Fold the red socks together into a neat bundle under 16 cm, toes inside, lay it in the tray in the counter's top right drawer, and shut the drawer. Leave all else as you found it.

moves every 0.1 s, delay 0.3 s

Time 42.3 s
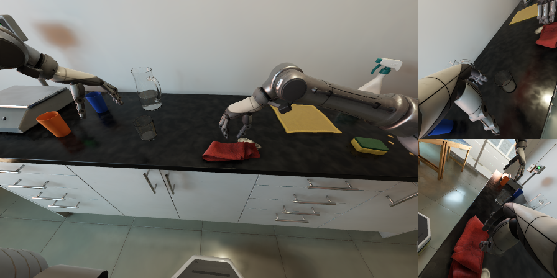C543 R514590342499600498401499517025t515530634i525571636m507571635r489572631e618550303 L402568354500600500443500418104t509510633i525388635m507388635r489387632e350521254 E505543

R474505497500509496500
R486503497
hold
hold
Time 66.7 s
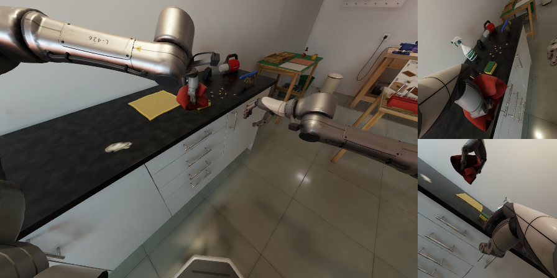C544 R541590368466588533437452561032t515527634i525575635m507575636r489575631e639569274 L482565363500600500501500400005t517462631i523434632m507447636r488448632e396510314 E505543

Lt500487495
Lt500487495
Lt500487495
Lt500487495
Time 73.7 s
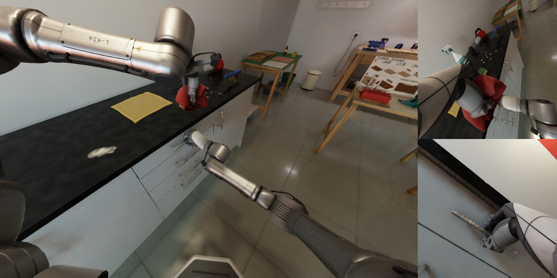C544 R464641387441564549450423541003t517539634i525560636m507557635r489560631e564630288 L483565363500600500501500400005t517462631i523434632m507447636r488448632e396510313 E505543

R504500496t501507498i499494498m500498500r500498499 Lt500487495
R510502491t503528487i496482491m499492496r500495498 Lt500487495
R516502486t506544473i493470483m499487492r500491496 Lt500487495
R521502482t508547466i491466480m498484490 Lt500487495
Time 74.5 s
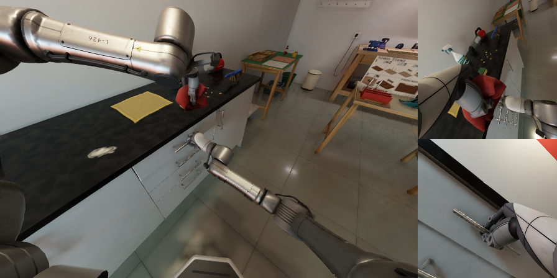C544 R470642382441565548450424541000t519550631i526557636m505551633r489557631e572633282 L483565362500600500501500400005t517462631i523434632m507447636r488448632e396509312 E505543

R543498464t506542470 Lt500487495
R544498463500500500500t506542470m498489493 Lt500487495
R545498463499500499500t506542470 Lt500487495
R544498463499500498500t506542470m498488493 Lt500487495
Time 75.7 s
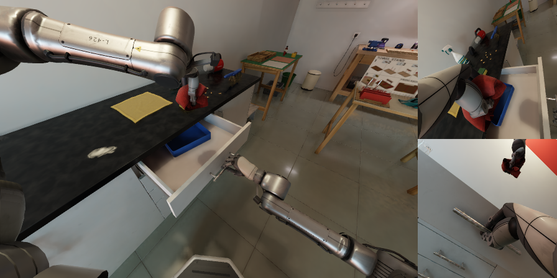C544 R521643341444569546447428544000t519550631i526557636m506549632r488555631e623625241 L483565363500600500501500400005t517462631i523434632m507447636r488448632e395510313 E505543

R543499465t505542470r501495498 Lt500487495
R541499466499500498500t504542470 Lt500487495
R536498470499500498500t504542470m499488492 Lt500487495
R528498477499500498500t504542470 Lt500487495
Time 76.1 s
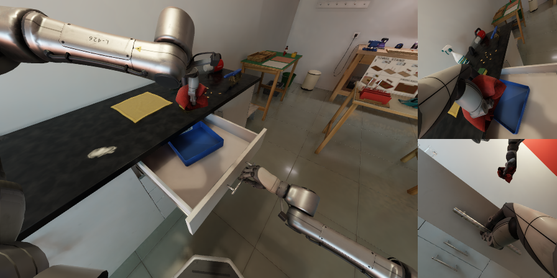C544 R539643326446572544444431546000t519550631i526557636m506549632r488555631e636611225 L483565363500600500501500400005t517462631i523434632m507447636r488448632e395510313 E505543

R518498485t504542470 Lt500487495
Rt504542470 Lt500487495
R501498499500500499500t504542470 Lt500487495
R500498500t504542470 Lt500487495
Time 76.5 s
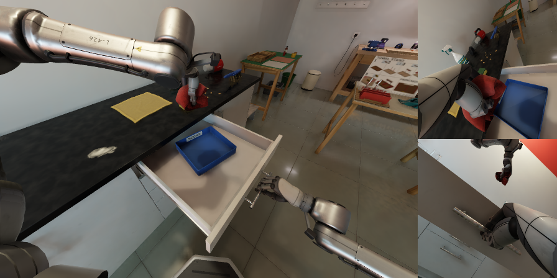C543 R552643315448574543443432547000t519550631i526557636m506548632r489555631e642600215 L483565363500600501501501400005t517462631i523434632m507447636r488448632e395510314 E505543

Rt504541471m499490494 Lt500487495
Rt503541471 Lt500487495
Rt503541471 L501505500500498500500t500487495
Rt503541471 L504516503500493500500t500487495
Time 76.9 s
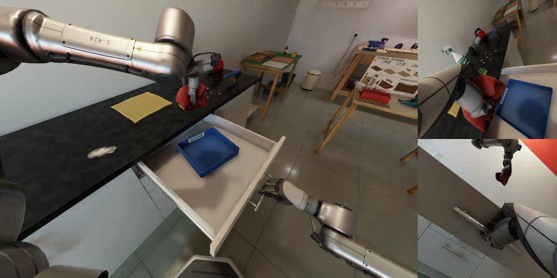C543 R554643314448574542443433547000t519551631i526557636m506548632r489554631e642599214 L483565363500600500501500400005t517462631i523434632m507447636r488448632e395510313 E505543

R500498500500500500500t503542471 L508529507500488500500t500487495
Rt503542471i491469483 L511539510500484500500t500487495
Rt503541471 L513545511500482500500t500487495
Rt503541471r500497499 L513547511500481500500t500487495e535522522
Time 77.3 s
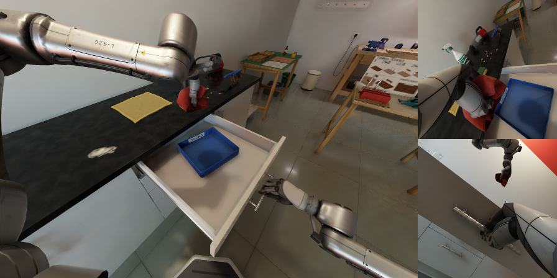C543 R554643314448574542443433547000t519550631i526557636m507548632r489554631e643599215 L484570364500600500508500400005t517462631i523434632m507447636r488448632e400513317 E505543

Rt503541471 L513547511501481500500t500486495
Rt503541471 L512547511501481500500t500486495
Rt503541471r500496499 L511546510501481500500t500486495
Rt502541471 L509544508500482500500t500486495e532529513
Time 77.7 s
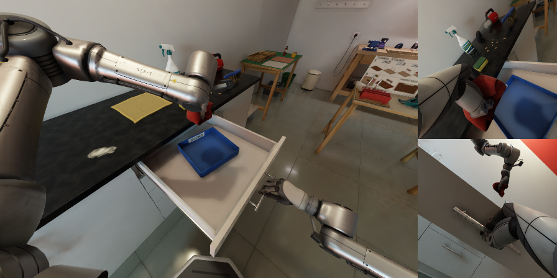C543 R554643314448574542443433547000t519550631i526557636m507548632r489554631e642599214 L489589369500600500534500406006t517462631i523434632m507447636r488448632e414522327 E505543

Rt502541471m498490493 L508545506500486500500t500486495e527529510
Rt502541471r500496498 L506549505t500486495e520533508
Rt502541471 L503552504t500486495e513536506
Rt502541471 L501552501501500499500t500486495e508535504
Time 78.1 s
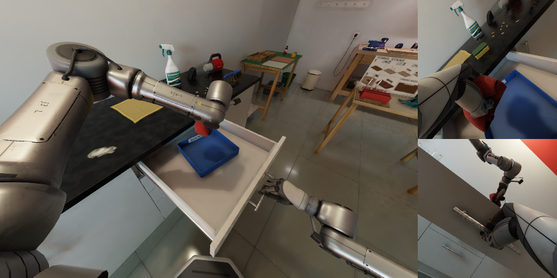C543 R554643314448574542443433547000t519550631i526557636m507548632r489554631e642599214 L494609374500600499558500418006t517462631i523434632m507447636r488448632e427535332 E505543

Rt502541471 L499545499t500486495
Rt502541471r500497499 L499535498t500486495
Rt502541472 L499527499t500486495
Rt502541472 L500523499t500486495
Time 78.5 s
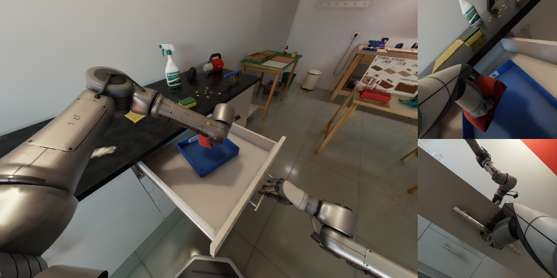C544 R553643314448574542443433547000t519550631i526557636m506548631r489554631e642599214 L496631375500600499561500421006t517462631i523434632m507447636r488448632e431549334 E505543

Rt502541472r500496498 L499516499t500486495
Rt501541472 Lt500486495
Rt501541472 L499500499t500486495
Rt501541472r500497499 Lt500486495
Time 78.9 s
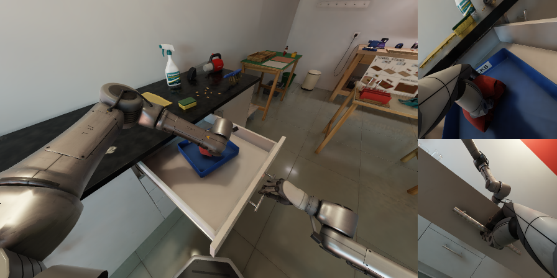C543 R553643314448574542443433547000t519551631i526557636m506548631r489554631e642599214 L496643375500600500561500420006t517462631i523434632m507447636r488448632e432557334 E505543

Rt501541472 Lt500486495
Rt501541472 Lt500487496i500500501m499509495r500500499
Rt501541472r500496499 Lt498500501i501490504m500494500r500486503
Rt501541472 Lt494524505i501474505m502464503r500459504
Rt501541472 Lt493543503i501462503m501448501r501447501
Rt501541472r500495498 Lt493543500i501465499m501452500r501460498
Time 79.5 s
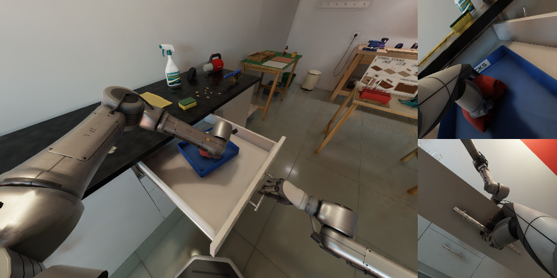C543 R553643314448574542443433547000t519550631i526557636m506548631r489554631e642599214 L496644376500600500560500420006t517462631i523434633m507447636r488448632e432557335 E505543

Rt500541472 Lt495537493i500478497m499463496
Rt500541472 Lt497524492i500492498m497473493r500490497
Rt500541472 Lm497480494
Rt500541472m499490494 Lt500501500m499497499
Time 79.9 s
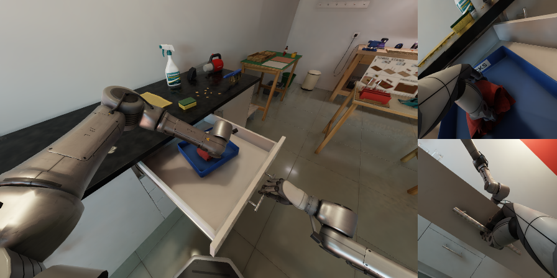C543 R553643314448574542443433547000t519550631i526557636m506548631r488553632e642599215 L496644376500600500561500420091t510502635i525393636m508399637r489396634e432557335 E505543

Rt500541472 Lt501491504m501508503
Rt500541472 L499497499t501489505m501511504
Rt500541472 L499489499e502491501
R500498500t500541472 L499480499m500503501
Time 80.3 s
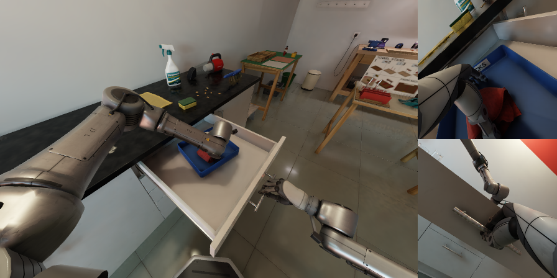C543 R553643314448574542443433547000t519550631i526557636m506548631r488553632e642599214 L496644375500600500560500420104t508519629i525389635m505379632r489389632e432557334 E505543

Rt499541472 L500474499
Rt499541472 L499473499
Rt499541472 L499471499
Rt499541472 L499468499
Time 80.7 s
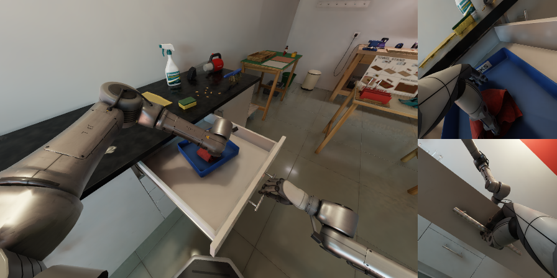C543 R553642314448574542443433547000t519550631i526557636m505547631r488553632e642598214 L496638375500600500560500420104t509509633i525389635m506388635r489389632e431551334 E505543

Rt499541472 L499461500e497474498
Rt499540472 L500454499e498469497
Rt499540472 L499449499e497469496
Rt498540472 L499449499e497471495
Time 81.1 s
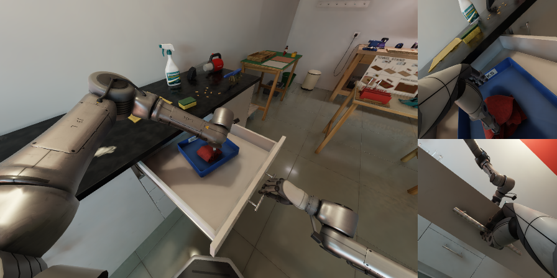C543 R553642314448574542443433547000t519550631i526557636m505547631r488553632e642598214 L496626375500600500560500420104t509509633i525389635m506389635r489389632e429543334 E505543

Rt498540472 L499449499e498471494
Rt498540473m500491494 L499448499e498472493
Rt498540473 L500450499e499474493
Rt498540473 L499453499e500476493
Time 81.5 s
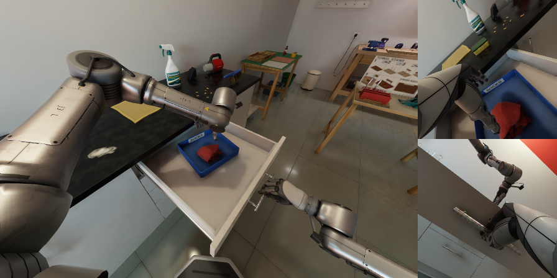C543 R553643314448574542443433547000t519550631i526557636m505547631r488553632e642599214 L496605375500600500560500420104t509509633i525389635m506389635r489389632e427530332 E505543

Rt498540473 L499463499e501481494
Rt498540473 L499473499
Rt498540473 L499486499
Rt498540473
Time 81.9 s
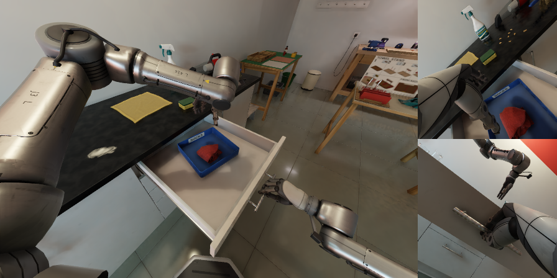C543 R553643314448574542443433547000t519550631i526557636m505547631r488553632e642599214 L496585375500600500560500420104t509509633i525389635m506389635r489389632e426519328 E505543

Rt498540473 L499499499
Rt498540473
R498498501t498540473
R491498507t498540473
R482498515501500501500t498540473m500492495
R469496525502500502500t498540472m500496498r501494497
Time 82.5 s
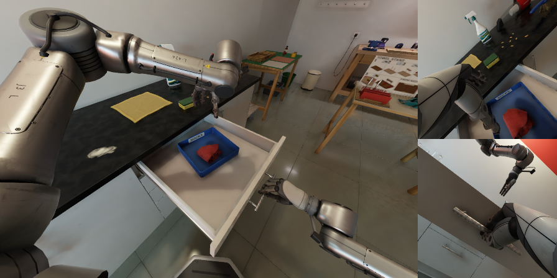C543 R553643314448574542443433547000t519550631i526557636m505547631r488553632e642599215 L496580375500600500560500420104t509509633i525389635m506389635r489389632e426517328 E505543

R460496532502500501500t498540473i491471484m500498500
R456496535502500501500t498540473
R456495535502500502500t498540473m500497498r500497499
R457496535502500502500t498540473
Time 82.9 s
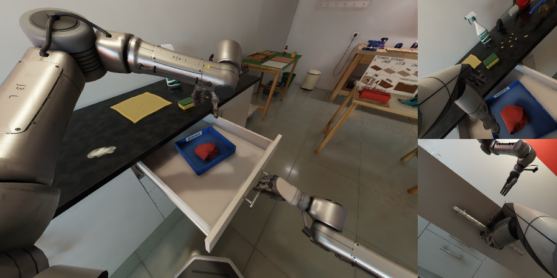C543 R545643322447573543444431546000t519551631i526556636m505543629r489548629e636609224 L495580376500600500560500420104t509509633i525389635m506389635r489389632e425517328 E505543

R457496534502500502500t498540473
R457495534t498540473i490470483m500498499
R457495534502500502500t498540473
R457495534502500502500t498540473r500496498
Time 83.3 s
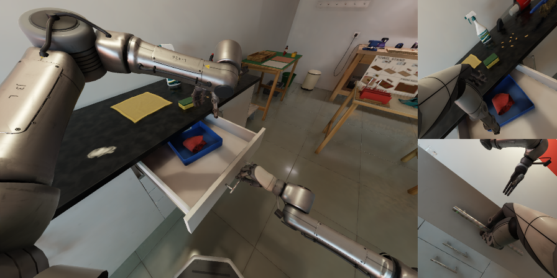C543 R527643336444570545446429544000t519551631i526556636m505543630r489548630e625623240 L496580375500600500560500420104t509509633i525389635m506389635r489389632e426517328 E505543

R457495534502501502500t498540473i490471484
R457496534502501502500t498540473
R457495534t498540473
R457495534501500501500t498540473
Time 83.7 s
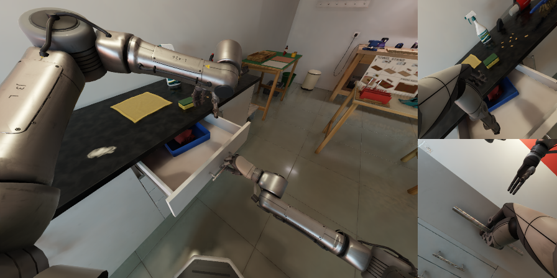C544 R510643350442567546448426542000t519551631i527555636m505544630r489547629e609632255 L496580375500600500560500420104t509509633i525389635m506389635r489389632e426517327 E505543

R457495534501500501500t498540472m500499499
R458495533t498540473
R458495533t498540473
R460495531t497540473m500494496r500497498
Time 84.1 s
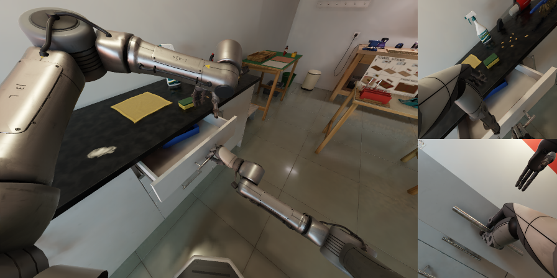C544 R492643364441565548450424541000t519551631i527555636m505544630r489547629e591635269 L496580375500600500560500420104t509509633i525389635m506389635r489389632e426517327 E505543

R463495528t497540473
R472495521t497540473m500495497
R481495514t498540473m500497498r500498499
R488495508t498540473
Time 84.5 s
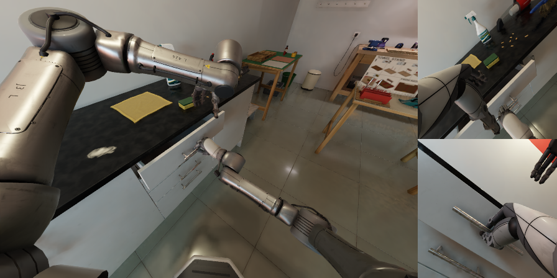C544 R475643378440564548450423541000t519551631i527555636m505543629r489547629e574633281 L496580375500600500560500420104t509509633i525389635m506389635r489389632e426517327 E505543

R491495505t498540473
R492495505t498540473
R491495505t498540473
R491495506t498540473
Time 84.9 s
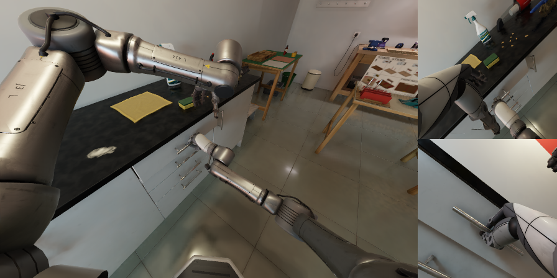C544 R468643384440564548450424541000t519551631i527555636m505543629r489547629e567631285 L496580375500600500560500420104t509509633i525389635m506389635r489389632e426517327 E505543

R492495505t498540473m500496497
R496495501t498539473
Rt497539474
Rt498539474
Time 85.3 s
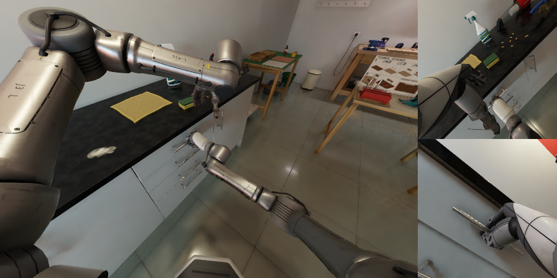C544 R464643387440564548450424541000t519551631i527556636m505543629r489547629e563629288 L496580375500600500560500420104t509509633i525389635m506389635r489389632e427517327 E505543

Rt498539474
Rt498539474
Rt497524488i494483493m500498499r500498499
R503495496t500502499i499498499m500499500r500499500
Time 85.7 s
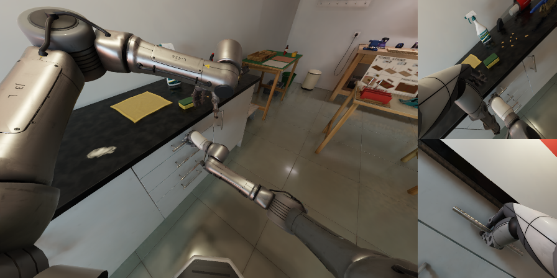C544 R463643388441565548450424541000t519551631i527555636m505543629r489547629e562629288 L496580374500600500560500420104t509509633i525389635m506389635r489389632e427517326 E505543

R504494495t500499500i500500499m500501500r500501500
R504494495i500500499
R505495495t500501499i500501500m500502500r500501500
R507493494i500501500m500502500r500501500
R511488490t500498499i500504500m500505500r500505500
R519480484t498490501i500508500m500515502r500512500
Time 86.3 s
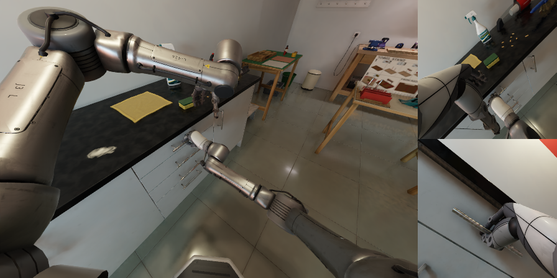C544 R463642388441565548450424541000t518547632i527557636m505543629r489549630e563629288 L496580375500600500560500420104t509509633i525389635m506389635r489389632e427517327 E505543

R527470477t497485501i499511500m500518502r500517500
R535464472501501500500t497484500i499512500m501521499r500517498
R533471474t497485500i498512499m501519501r500515500
R524478481t498488500i499511499m501514501r500512500
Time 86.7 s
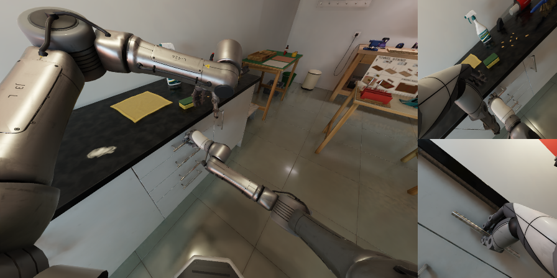C544 R467637384440565548450424541009t516536634i527563636m505560634r489561631e572630285 L496580374501600500560499420104t509509633i525389635m506389635r489389632e427517326 E505543

R515487487t498491500i499511500m500508501r500509501
R508494493t498491500i499511500m500508501r500510501
Rt499491501i499510501m500508501r500509500
Rt499495500m500506500
